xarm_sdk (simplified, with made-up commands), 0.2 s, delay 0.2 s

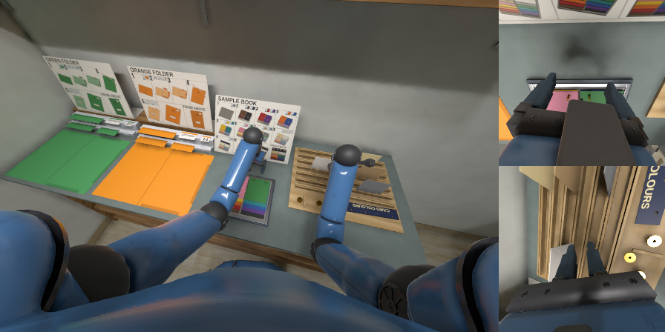R 535 -366 114, 33 -32 -89, -94 -16 -29, 22. L 577 13 62, 8 -1 -100, -36 -93 -2, 94. Base. Camera 103 4 731, 58 3 -81, 6 -100 0
right.set_servo_cartesian([535.0, -366.0, 114.4, -162.0, -20.8, -87.2])
right.set_gripper_position(202)
left.set_servo_cartesian([577.2, 13.4, 62.4, -178.9, -4.3, -21.4])
left.set_gripper_position(850)
base.move(0.0, 0.0, 0.0)

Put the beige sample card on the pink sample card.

right.set_servo_cartesian([566.2, -461.5, 135.6, -174.3, -32.5, -97.2])
left.set_servo_cartesian([577.3, 13.4, 62.3, -178.9, -4.3, -21.4])
base.move(0.1, -0.2, 0.0)
